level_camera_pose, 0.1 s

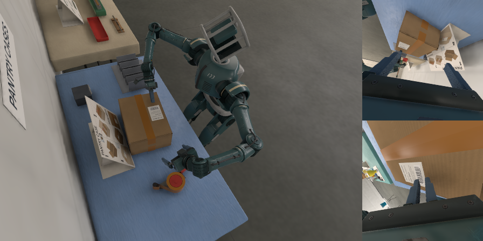R -69 1058 908, 22 74 -63, -25 67 70, 13. L 68 912 463, -44 66 61, -79 3 -61, 110. Base. Camera 1240, 9 81 58, 99 -11 0
R483764477522574437475567570013 L517728366456566561421503439110 B500500500

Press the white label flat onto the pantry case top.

R484764474522575437475567570013
